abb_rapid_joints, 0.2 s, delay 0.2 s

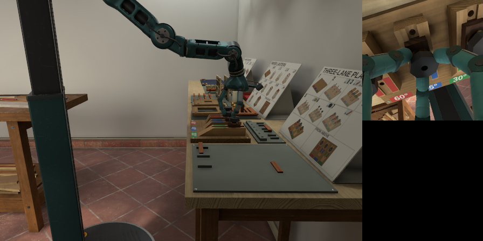R joints 26 41 44 20 -68 128, 549 -218 78, -23 -8 -97, -90 -35 25, 31, tips 0 -24 152, 21 12 152, -20 12 152. Torso joints 841. Base. Camera -27 -1055 321, 38 89 -26, 92 -39 -1
MoveAbsJ [26.1,41.3,43.7,20.2,-68.2,128.3], vmax, fine, tool0;
g_MoveTo 31.3;
Set_thumb [0.0,-24.3,151.9];
Set_index [20.8,12.0,151.6];
Set_middle [-20.5,11.8,151.9];
Set_torso [841.3];
Set_base [0.0,0.0,0.0];

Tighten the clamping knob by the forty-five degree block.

MoveAbsJ [25.4,39.8,46.9,6.2,-61.2,165.5], vmax, fine, tool0;
g_MoveTo 16.3;
Set_thumb [0.0,-13.9,147.9];
Set_index [8.1,4.7,145.9];
Set_middle [-6.7,3.9,145.1];
